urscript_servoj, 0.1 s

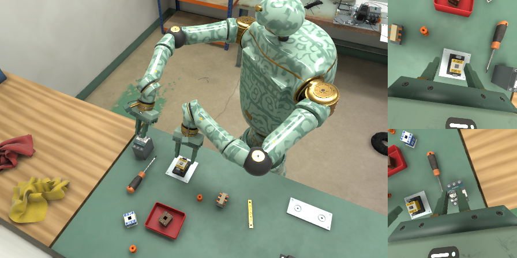R joints 100 20 -100 72 -114 66 7, 652 -63 150, 40 24 -88, 52 -85 0, 22. L joints 84 21 -84 98 102 -129 -22, 525 107 117, 32 26 -91, 63 -77 0, 60. Torso joints 333. Base. Camera 699 627 1006, -24 -57 -79, -91 42 -2
servoj([1.7428, 0.3410, -1.7489, 1.2580, -1.9953, 1.1453, 0.1199]) # right
rq_move(204) # right
servoj([1.4730, 0.3643, -1.4693, 1.7041, 1.7789, -2.2480, -0.3791]) # left
rq_move(117) # left
set_torso([0.333])
set_base([0.000, 0.000, 0.0000])

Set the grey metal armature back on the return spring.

servoj([1.7495, 0.3005, -1.7848, 1.3581, -2.0339, 1.1231, 0.2500]) # right
rq_move(215) # right
servoj([1.4709, 0.5287, -1.4805, 1.8825, 1.7937, -2.2527, -0.3577]) # left
set_base([0.000, 0.000, -0.0005])
